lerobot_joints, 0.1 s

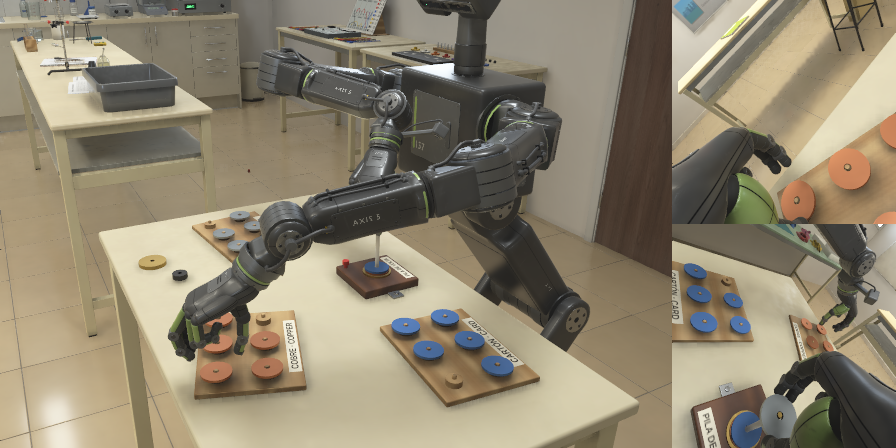R joints 103 5 -93 126 60 -77 88, 302 116 124, 2 2 -100, 77 64 3, 42, tips 15 17 125, 24 74 126, 7 74 125, -10 40 64, -21 40 58. L joints 95 37 -108 55 108 -41 -7, 687 285 60, 2 -3 -100, -94 34 -3, 55, tips 15 -11 124, 24 -81 126, 6 -82 125, -9 -40 66, -21 -39 59. Torso joints 410. Base. Camera 907 1089 605, -43 -81 -39, -89 46 0
{"right_j1.pos": 102.7, "right_j2.pos": 5.5, "right_j3.pos": -92.7, "right_j4.pos": 126.3, "right_j5.pos": 59.8, "right_j6.pos": -77.1, "right_j7.pos": 87.9, "right_grip.pos": 43, "right_thumb_x.pos": 15.3, "right_thumb_y.pos": 17.2, "right_thumb_z.pos": 124.6, "right_index_x.pos": 24.0, "right_index_y.pos": 73.6, "right_index_z.pos": 125.9, "right_middle_x.pos": 6.6, "right_middle_y.pos": 73.9, "right_middle_z.pos": 125.4, "right_ring_x.pos": -10.1, "right_ring_y.pos": 40.2, "right_ring_z.pos": 64.1, "right_little_x.pos": -21.3, "right_little_y.pos": 39.5, "right_little_z.pos": 57.7, "left_j1.pos": 94.6, "left_j2.pos": 37.4, "left_j3.pos": -108.4, "left_j4.pos": 54.7, "left_j5.pos": 107.6, "left_j6.pos": -41.0, "left_j7.pos": -7.2, "left_grip.pos": 57, "left_thumb_x.pos": 15.3, "left_thumb_y.pos": -11.4, "left_thumb_z.pos": 124.1, "left_index_x.pos": 23.6, "left_index_y.pos": -81.5, "left_index_z.pos": 125.5, "left_middle_x.pos": 6.5, "left_middle_y.pos": -81.6, "left_middle_z.pos": 125.2, "left_ring_x.pos": -9.5, "left_ring_y.pos": -40.4, "left_ring_z.pos": 66.2, "left_little_x.pos": -20.8, "left_little_y.pos": -39.3, "left_little_z.pos": 59.3, "t1.pos": 409.7, "forward.pos": 0.0, "left.pos": 0.0, "turn_left.pos": 0.0}

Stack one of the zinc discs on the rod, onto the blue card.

{"right_j1.pos": 102.1, "right_j2.pos": 5.2, "right_j3.pos": -94.9, "right_j4.pos": 126.5, "right_j5.pos": 57.7, "right_j6.pos": -76.1, "right_j7.pos": 89.2, "right_grip.pos": 40, "right_thumb_x.pos": 15.5, "right_thumb_y.pos": 20.1, "right_thumb_z.pos": 124.4, "right_index_x.pos": 23.6, "right_index_y.pos": 71.9, "right_index_z.pos": 125.6, "right_middle_x.pos": 6.6, "right_middle_y.pos": 71.9, "right_middle_z.pos": 124.7, "right_ring_x.pos": -10.2, "right_ring_y.pos": 40.1, "right_ring_z.pos": 63.9, "right_little_x.pos": -20.6, "right_little_y.pos": 39.6, "right_little_z.pos": 58.1, "left_j1.pos": 93.4, "left_j2.pos": 37.4, "left_j3.pos": -108.1, "left_j4.pos": 53.9, "left_j5.pos": 107.9, "left_j6.pos": -40.3, "left_j7.pos": -8.2, "left_grip.pos": 58, "left_thumb_x.pos": 15.5, "left_thumb_y.pos": -11.0, "left_thumb_z.pos": 124.1, "left_index_x.pos": 23.6, "left_index_y.pos": -81.6, "left_index_z.pos": 125.6, "left_middle_x.pos": 6.5, "left_middle_y.pos": -81.7, "left_middle_z.pos": 125.2, "left_ring_x.pos": -9.5, "left_ring_y.pos": -40.6, "left_ring_z.pos": 66.2, "left_little_x.pos": -20.6, "left_little_y.pos": -39.3, "left_little_z.pos": 59.3, "t1.pos": 411.0, "forward.pos": 0.1, "left.pos": 0.0, "turn_left.pos": 0.0}
